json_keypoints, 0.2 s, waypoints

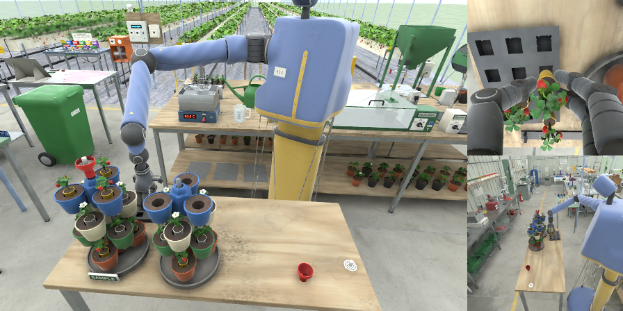R 803 -350 92, 1 0 -100, 89 45 1, 24, tips 0 -23 176, 15 23 178, -15 24 178. Base. Camera 1279 432 895, -70 -47 -54, -56 83 1
{"arm": {"points": [801.9, -350.4, 212.1, 783.4, -360.3, 92.0, 822.4, -340.6, 92.3], "thumb": [0.0, -23.1, 176.4], "index": [15.2, 22.6, 178.5], "middle": [-15.2, 23.7, 178.2]}, "base": [0.0, 0.0, 0.000]}

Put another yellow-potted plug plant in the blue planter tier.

{"arm": {"points": [802.4, -349.7, 263.5, 790.1, -356.3, 143.5, 815.7, -343.4, 143.6], "thumb": [0.0, -17.0, 174.4], "index": [15.2, 17.7, 176.3], "middle": [-15.2, 18.8, 177.0]}}
